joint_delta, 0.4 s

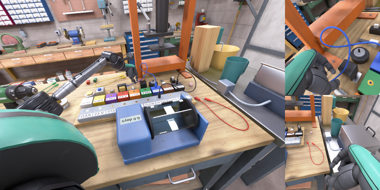R joints 136 73 -102 103 121 -67 25, 477 -219 294, -14 46 -87, 96 30 0, 10, tips 15 29 124, 15 65 125, 6 44 74, -10 40 66, -21 39 60. L joints 33 70 -12 87 71 -62 24, 566 486 73, 12 -25 -96, -95 -30 -4, 5, tips 15 -32 124, 16 -61 125, 7 -43 74, -10 -40 66, -22 -39 60. Torso joints 246. Base. Head 38 31. Camera 125 56 413, 60 53 -60, 61 -79 -8

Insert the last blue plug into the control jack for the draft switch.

Rt500500500i500500500m500499500r500500500l500500500 L492496498501495510503497t500498500i500502500m500500501r499500500l500500500 B500500500 E499500
